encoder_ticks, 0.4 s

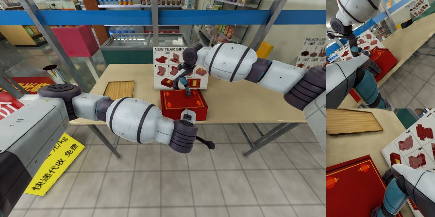R joints 112 36 -86 86 80 -77 15, 793 -127 876, -33 -25 -91, 75 52 -42, 87, tips 19 3 152, 30 111 154, 6 109 154. L joints 104 23 -100 131 17 -92 94, 549 -125 843, 23 -6 -97, -94 26 -24, 101, tips 21 3 153, 30 -118 155, 6 -119 155. Torso joints 396. Base. Head 0 48. Camera 226 1 1345, 67 0 -74, 0 -100 0
3324,2460,1066,3030,2955,1176,2220,87,19,3,152,30,111,154,6,109,154,3232,2306,907,3536,2245,1001,3121,101,21,3,153,30,-118,155,6,-119,155,396,0,0,2048,2048,2594

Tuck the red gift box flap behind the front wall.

3313,2467,1065,3035,2948,1193,2219,83,22,6,153,30,109,154,6,109,154,3238,2309,906,3516,2250,1022,3118,101,21,2,153,30,-118,155,5,-120,155,395,0,0,2048,2048,2593
